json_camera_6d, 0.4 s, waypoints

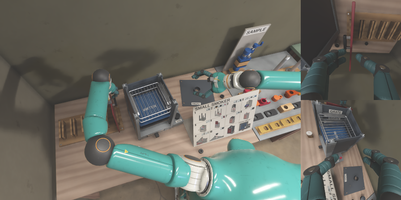R 217 -71 840, -66 2 75, 3 -100 6, 60, tips 0 -39 146, 12 38 146, -12 38 147. L -221 -25 941, -10 28 96, -96 22 -16, 23, tips 0 21 146, 12 -19 147, -12 -19 147. Base. Camera 1109, 1 -51 -86
{"right": {"position": [0.217, -0.071, 0.840], "rotation": [-0.750, -0.058, -0.659, 0.028, -0.998, 0.056], "gripper": 0.060, "thumb": [0.000, -0.039, 0.146], "index": [0.012, 0.038, 0.146], "middle": [-0.012, 0.038, 0.147]}, "left": {"position": [-0.221, -0.025, 0.941], "rotation": [0.260, 0.934, -0.245, -0.961, 0.225, -0.162], "gripper": 0.023, "thumb": [0.000, 0.021, 0.146], "index": [0.012, -0.019, 0.147], "middle": [-0.012, -0.019, 0.147]}, "base": [0.000, 0.000, 0.000]}

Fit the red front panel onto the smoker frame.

{"right": {"position": [0.217, -0.071, 0.840], "rotation": [-0.750, -0.058, -0.659, 0.028, -0.998, 0.057], "gripper": 0.060, "thumb": [0.000, -0.039, 0.146], "index": [0.012, 0.038, 0.146], "middle": [-0.012, 0.038, 0.147]}, "left": {"position": [-0.223, -0.009, 0.977], "rotation": [0.258, 0.937, -0.237, -0.961, 0.223, -0.165], "gripper": 0.008, "thumb": [0.000, 0.014, 0.144], "index": [0.012, -0.015, 0.146], "middle": [-0.012, -0.014, 0.146]}, "base": [0.000, 0.000, 0.000]}
